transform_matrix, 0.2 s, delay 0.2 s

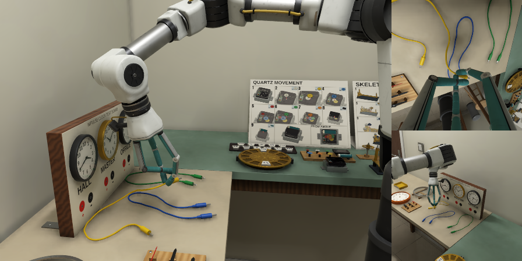R 501 -165 94, -25 -23 -94, -70 -64 34, 14, tips 0 28 181, 6 0 199, -6 1 199. Camera 405 567 433, 3 -96 -27, -100 -3 0
matrix: 0.675 -0.695 -0.246 0.501 -0.738 -0.635 -0.229 -0.165 0.003 0.336 -0.942 0.094; gripper: 0.014; thumb: 0.000 0.028 0.181; index: 0.006 0.000 0.199; middle: -0.006 0.001 0.199

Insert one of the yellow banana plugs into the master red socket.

matrix: 0.948 -0.300 -0.103 0.506 -0.317 -0.891 -0.325 -0.176 0.006 0.341 -0.940 0.098; gripper: 0.031; thumb: 0.000 0.027 0.181; index: -0.018 -0.003 0.189; middle: 0.020 -0.001 0.188
